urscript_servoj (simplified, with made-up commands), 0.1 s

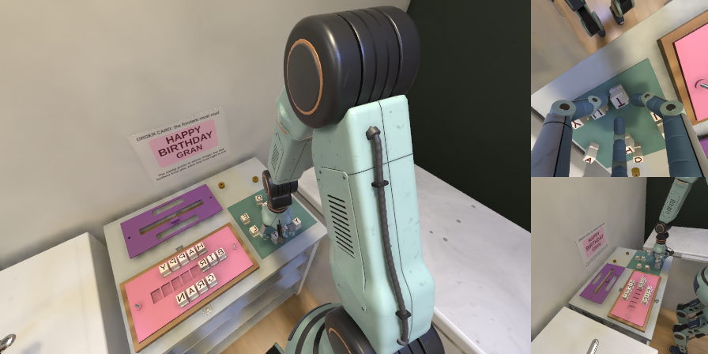R joints 12 21 135 6 17 -48, 321 -72 882, 1 0 -100, 86 50 1, 37, tips 0 -27 146, 23 13 146, -23 13 147. Torso joints 292. Base. Camera 37 165 1544, 56 -39 -73, -57 -82 0
servoj([0.2110, 0.3735, 2.3535, 0.0988, 0.2955, -0.8318])
rq_move(188)
set_thumb([0.000, -0.027, 0.146])
set_index([0.023, 0.013, 0.146])
set_middle([-0.023, 0.013, 0.147])
set_torso([0.292])
set_base([0.000, 0.000, 0.0000])

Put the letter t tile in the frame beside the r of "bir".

servoj([0.2063, 0.3746, 2.3517, 0.0792, 0.2973, -0.8070])
rq_move(187)
